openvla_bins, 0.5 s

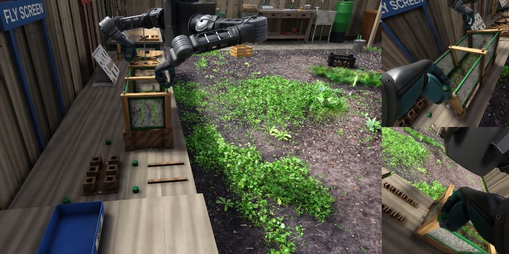R -380 -425 1664, -2 88 47, 99 -6 15, 17, tips 14 29 124, 23 60 125, 7 61 125, -10 43 56. L -110 -203 1252, 8 74 67, 93 20 -32, 17, tips 17 -30 124, 24 -62 125, 7 -62 125, -10 -43 55. Base. Camera 1481, 2 -88 -47

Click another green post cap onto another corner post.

130 139 134 125 128 128 4 128 128 128 128 128 128 128 128 128 128 128 128 130 138 133 128 128 128 5 127 129 128 128 128 128 128 128 128 128 128 128 128 128 128
